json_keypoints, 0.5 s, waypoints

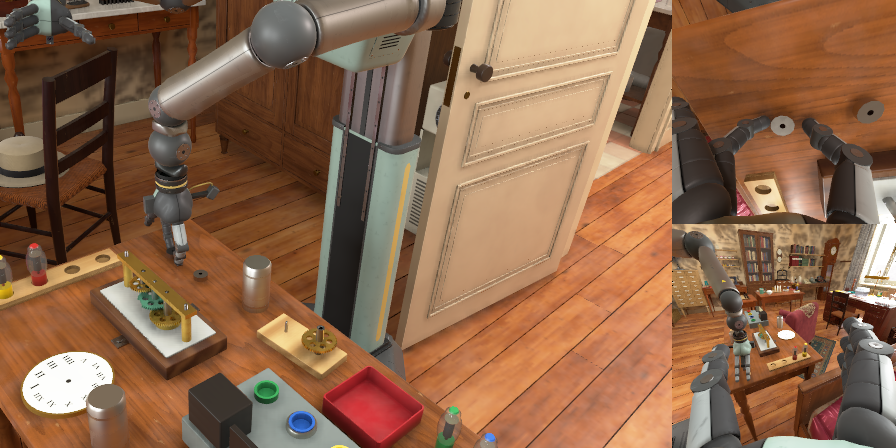R 536 -347 357, 41 91 -7, 91 -40 8, 126, tips 0 -75 145, 23 74 147, 0 74 147, -23 74 147. L 491 15 18, -1 -1 -100, 27 96 -1, 37, tips 0 31 145, 23 -102 130, 0 -24 146, -23 -102 130. Base. Camera 1090 978 791, -64 -57 -52, -71 70 10
{"right": {"points": [486.7, -456.4, 365.8, 469.1, -317.8, 351.3, 602.3, -376.6, 363.5], "thumb": [0.0, -75.3, 145.1], "index": [23.0, 73.6, 146.7], "middle": [0.0, 73.6, 146.7], "ring": [-23.0, 73.6, 146.7]}, "left": {"points": [492.2, 16.2, 137.5, 498.7, 42.8, 17.3, 483.6, -11.9, 17.8], "thumb": [0.0, 30.5, 144.5], "index": [23.0, -101.8, 129.9], "middle": [0.0, -23.9, 145.8], "ring": [-23.0, -102.0, 129.7]}, "base": [0.0, 0.0, 0.000]}

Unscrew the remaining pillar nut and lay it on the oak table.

{"right": {"points": [486.8, -456.0, 366.4, 469.2, -317.4, 351.7, 602.4, -376.2, 364.1]}, "left": {"points": [492.2, 16.5, 161.9, 500.5, 50.0, 41.5, 481.5, -19.1, 42.4], "thumb": [0.0, 35.3, 145.5], "index": [23.0, -100.7, 131.4], "middle": [0.0, -36.5, 147.8], "ring": [-23.0, -102.2, 129.3]}, "base": [-0.1, 0.2, 0.000]}
